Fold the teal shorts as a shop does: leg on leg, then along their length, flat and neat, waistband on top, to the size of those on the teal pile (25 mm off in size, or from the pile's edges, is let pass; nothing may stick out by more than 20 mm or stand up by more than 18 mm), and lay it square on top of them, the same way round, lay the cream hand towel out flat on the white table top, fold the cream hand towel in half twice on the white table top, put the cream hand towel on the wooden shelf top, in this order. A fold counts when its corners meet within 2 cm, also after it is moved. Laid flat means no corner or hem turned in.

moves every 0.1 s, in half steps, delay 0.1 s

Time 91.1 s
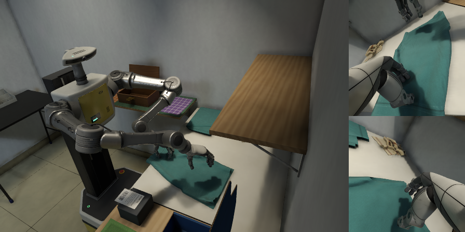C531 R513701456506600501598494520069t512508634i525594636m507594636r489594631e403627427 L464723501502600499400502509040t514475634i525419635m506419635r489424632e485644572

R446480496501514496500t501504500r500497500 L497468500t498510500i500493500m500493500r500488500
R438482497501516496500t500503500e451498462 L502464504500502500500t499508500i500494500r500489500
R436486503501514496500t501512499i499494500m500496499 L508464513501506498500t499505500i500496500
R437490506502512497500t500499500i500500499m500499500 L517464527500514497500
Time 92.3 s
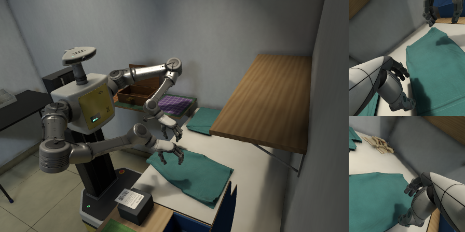C531 R477695460515599499599485494059t512513634i524589636m507589636r489589631e375631408 L478705521508600496412509546059t512487634i525412635m506412635r489411632e487626611

R435506535501514498500e489512495 L541482546495524494500
R438508534500514500500e497516498 L537484541495522494500
R445510532498512499500 L533488536495518494500
R455508524498508499500 L525490528496514495500
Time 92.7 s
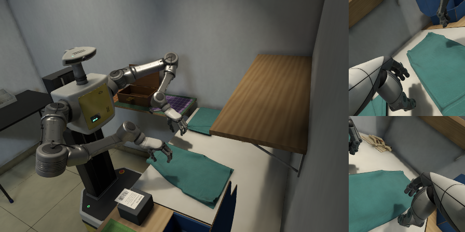C531 R464696467517599498597483483059t512513634i524589636m507589636r489589631e372634407 L487701531511599491422514561059t512487634i525412635m506412635r489411632e481623632

R468506517500506500500 L516494519497510498500
R484504508 L509496509
hold
R497500500
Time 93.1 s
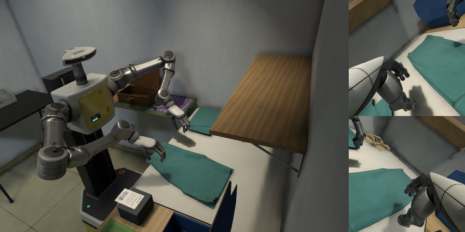C531 R457698471518598496596482479059t512513634i524589636m507589636r489589631e372638407 L491700535512599488428517567059t512487634i525412635m506412635r489411632e478622641

hold
hold
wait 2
L497498498
hold
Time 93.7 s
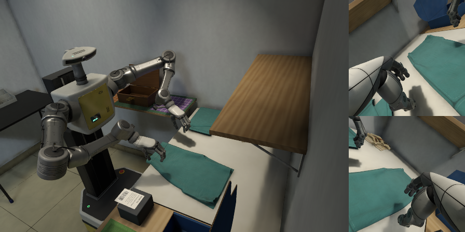C531 R457698471517598496596482479059t512513634i524589636m507589636r489589631e372638407 L491700535512599488428517567059t512487634i525412635m506412635r489411632e478622641

hold
hold
R497494500 L499496502
R497486500e502486501 L499486502e501484496
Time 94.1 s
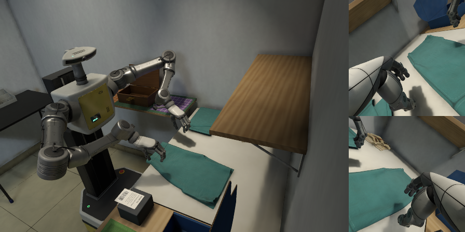C531 R457698471517598496596482479059t512513634i524589636m507589636r489589631e372638407 L491700535512599488428517567059t512487634i525412635m506412635r489411632e478622640

R498472499e502472501 L497472500e502470494
R497460500e502462501 L497458500e502460497
R497450500e502454501 L497450500e501454498
R499444502e502450501 L497444500e500450497
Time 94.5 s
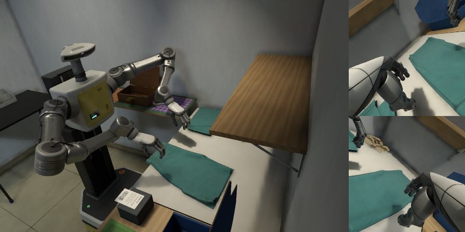C531 R457691471517598496596482479059t512513634i524589636m507589636r489589631e372632407 L491693535512598488428517567059t512487634i525412635m506412635r489411632e478616640

R499450502e502454501 L497450500e501454498
R497454500e502456501 L498454499e501458498
R498460499e502462501 L498462499e502464497
R498462499e502464501 L497462500e502464497
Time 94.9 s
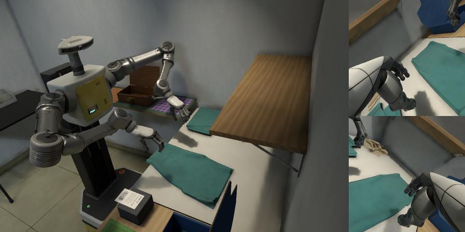C531 R457681471517598496596482479059t512513634i524589636m507589636r489589631e372622407 L491683535512599488428517567059t512487634i525412635m506412635r489411632e477606640

R499458502e502460501 L497456500e502460497
R497454500e502458501 L497452500e502456497
R497452500e502456501 L497454500e502456497
R497452500e502456501 L497454500e502456497
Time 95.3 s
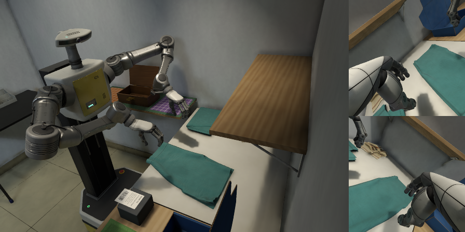C531 R457672471517598496596482479059t512513634i524589636m507589636r489589631e372613407 L491674535512598488428517567059t512487634i525412635m506412635r489411632e477597640

R497456500e502456501 L499456502e502456497
R497464500e502462501 L499464502e504462495
R497476500e502476501 L497476500e505474494
Re504492501
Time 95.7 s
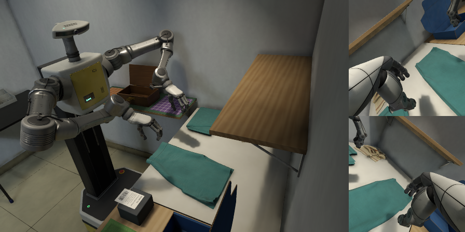C531 R457663471517598496596482479059t512513634i524589636m507589636r489589631e372603407 L491666535512599488428517567059t512487634i525412635m506412635r489411632e478588640

L498496499
hold
hold
hold
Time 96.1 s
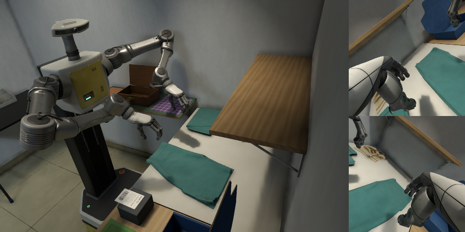C531 R457663471517598496596482479059t512513634i524589636m507589636r489589631e372602407 L491665535512599488428517567059t512487634i525412635m506412635r489411632e478586640

B500499500
B498490501
B494475502
L494496495 B490460503
B487451504
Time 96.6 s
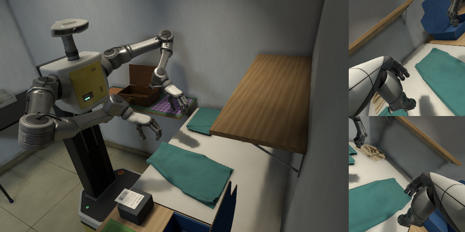C531 R456663469517598496596483479059t512513634i524589636m507589636r489589631e369602403 L489666533512599487427517566059t512487634i525412635m506412635r489411632e474586637

B487449504
R499498502 B489455504
B492467503
B496483501
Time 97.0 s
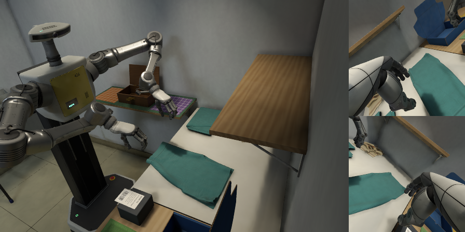C531 R440663452518598497596482480059t512513634i524589636m507589636r489589631e357602388 L472664517513598488427517566059t512487634i525412635m506412635r489411632e459586623

hold
hold
hold
hold
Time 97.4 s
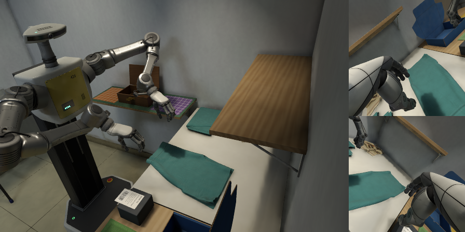C531 R439663451517598497596482480059t512513634i524589636m507589636r489589631e355602385 L472665515512599488426517566059t512487634i525412635m506412635r489411632e456586620

hold
hold
hold
hold
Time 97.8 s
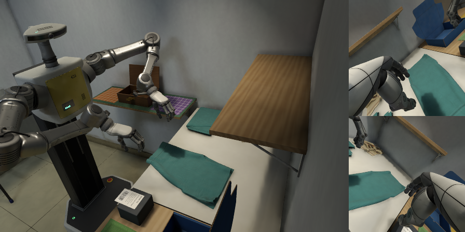C531 R438663450517598497596482480059t512513634i524589636m507589636r489589631e354602385 L471665515513598488427517566059t512487634i525412635m506412635r489411632e456586620

hold
R499506509500498497500t500499500i500501500 L496504505498498499500
R499514519499496494500t499496500i500504500m500504500r500504500 L494512508496498495500t499504500i500496500m500496500r500496500
R501526530499494492500t499495500i500505500m500505500r500505500 L494522515494496491500t499505500i500495500m500495500r500495500
